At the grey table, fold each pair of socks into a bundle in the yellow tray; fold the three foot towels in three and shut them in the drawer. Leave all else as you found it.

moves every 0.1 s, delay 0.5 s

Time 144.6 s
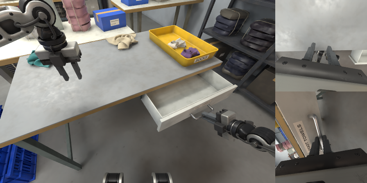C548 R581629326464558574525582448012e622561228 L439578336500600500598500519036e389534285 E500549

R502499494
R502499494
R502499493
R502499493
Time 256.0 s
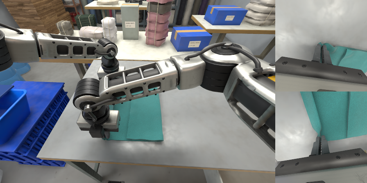C545 R471604297497600500600503498004e543536304 L473605353502600500600498497005e421527308 E503546

hold
hold
hold
R501503499
hold
R501504499
hold
hold
hold
hold
R501503499
hold
hold
R501504499
hold
hold
hold
hold
L501504500
hold
R501503499
L500503501
R501504499
hold
hold
L500502500
hold
L500503501
R501503499
hold
hold
R501504499
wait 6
L500502501
hold
R501503499
hold
hold
R501499499499500501500 L501498501500500501500
R502494498499500502500 L502492501500501502500
R503488498500501504500 L504486501500501503500
R504484498500501505500 L505482501501500504500
R506483499500500506500 L507482501501500504500
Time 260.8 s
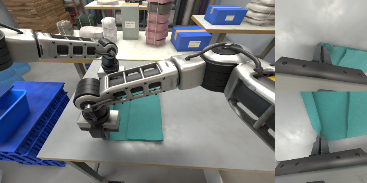C545 R471604297497600500600503498004e543536304 L474605353502600500600498497005e421527308 E503546

R508484499499500506500 L509483501501500504500
R510485499499500506500 L511485501500500504500
R511487499500500506500 L512486501500500504500
R512488499500500505500 L513486501501500504500
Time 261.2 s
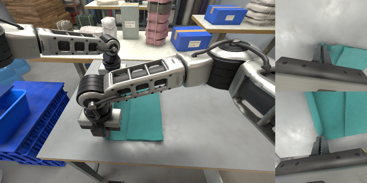C545 R472601296493600500600507497004e546535305 L475600353499600500600501496005e423525308 E503546

R514488499500500505500 L514488501501500504500
R514490499500500505500 L515490501501500504500
R515492500499500505500 L517491501501500504500
R516493499499500505500 L517491501500500503500
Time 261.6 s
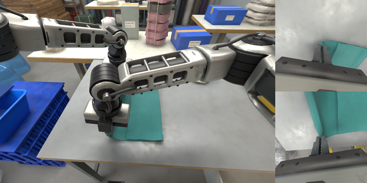C545 R477593296483599500598517497004e558532305 L479593353492600500600508496005e429520309 E503546

R516494499500500506500 L518493501500500503500
R516496499500500506500 L518496500501500504500
R517499499500500505500 L518499500501500504500
R517500499500500505500 L518500500501500504500
